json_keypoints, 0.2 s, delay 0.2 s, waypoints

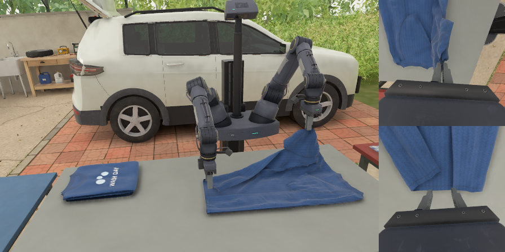R 635 -295 68, 0 0 -100, 100 1 0, 47. L 497 209 230, -1 0 -100, -100 -1 1, 4. Base. Camera 1630 -439 747, -92 7 -38, 9 99 -5
{"right": {"points": [635.3, -294.6, 188.3, 601.3, -295.2, 68.4, 668.6, -294.8, 68.2]}, "left": {"points": [498.0, 208.7, 349.9, 485.4, 208.8, 230.0, 509.2, 209.0, 229.9]}, "base": [0.0, 0.0, 0.000]}

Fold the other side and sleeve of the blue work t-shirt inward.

{"right": {"points": [635.3, -294.4, 188.6, 601.3, -294.9, 68.7, 668.6, -294.6, 68.5]}, "left": {"points": [559.0, 208.6, 341.7, 548.2, 208.9, 221.7, 569.0, 209.0, 221.6]}, "base": [0.1, -0.2, 0.000]}
